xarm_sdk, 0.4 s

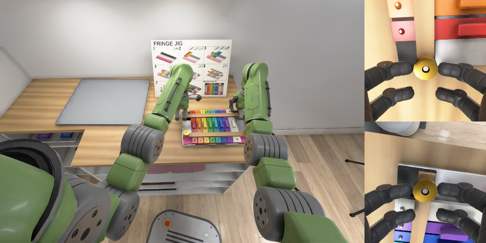R 662 -136 36, 0 0 -100, -91 -42 0, 28, tips 18 -22 130, 18 22 131, -18 21 130, -18 -21 130. L 591 139 38, 0 0 -100, -98 -20 0, 27, tips 18 22 131, 18 -22 130, -18 -22 131, -18 22 131. Base. Camera 106 18 661, 57 14 -81, 24 -97 0
right.set_servo_cartesian([661.7, -136.4, 36.3, -179.9, -0.2, -65.1])
right.set_gripper_position(186)
right.move_thumb(18.3, -22.0, 130.3)
right.move_index(18.4, 21.5, 130.7)
right.move_middle(-18.4, 21.3, 130.3)
right.move_ring(-18.4, -21.1, 130.2)
left.set_servo_cartesian([590.6, 139.2, 37.8, 180.0, -0.2, -78.5])
left.set_gripper_position(185)
left.move_thumb(17.9, 21.6, 130.7)
left.move_index(18.4, -21.9, 130.4)
left.move_middle(-18.4, -21.6, 130.7)
left.move_ring(-18.4, 21.5, 130.6)
base.move(0.0, 0.0, 0.0)

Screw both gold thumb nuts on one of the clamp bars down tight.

right.set_servo_cartesian([652.1, -150.3, 36.4, -180.0, 0.0, -9.1])
right.set_gripper_position(183)
right.move_index(18.4, 21.4, 130.9)
right.move_middle(-18.4, 21.0, 130.0)
right.move_ring(-18.4, -20.7, 130.1)
left.set_servo_cartesian([577.9, 128.9, 37.8, 180.0, -0.1, -26.2])
left.set_gripper_position(184)
left.move_thumb(18.0, 22.0, 130.2)
left.move_index(18.4, -22.5, 130.7)
left.move_middle(-18.4, -21.3, 130.6)
left.move_ring(-18.4, 21.2, 130.0)
base.move(0.0, 0.1, 0.0)
